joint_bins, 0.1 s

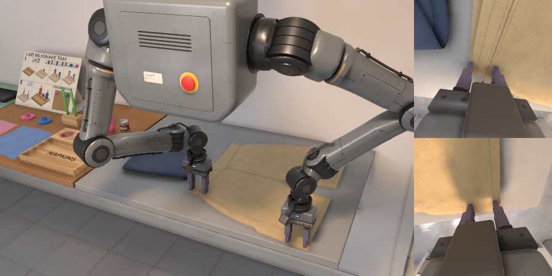R joints 48 55 -124 117 -27 -47 130, 140 -258 15, 0 0 -100, 0 -100 0, 43. L joints -21 12 -21 105 -21 -81 45, 259 143 15, 0 0 -100, 0 -100 0, 44. Torso joints 667. Base. Camera -837 -504 887, 78 43 -46, 46 -89 -4

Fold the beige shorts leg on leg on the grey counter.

128 128 128 128 128 128 128 117 128 128 127 128 128 128 128 120 128 128 128 128
